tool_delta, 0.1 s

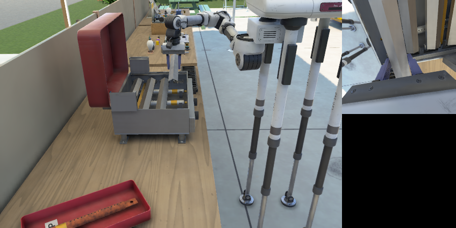R 2 471 1461, -1 100 1, -100 -1 3, 44. Base. Camera 674, -1 45 89, 100 3 0

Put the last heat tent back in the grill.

R560493499500501500490
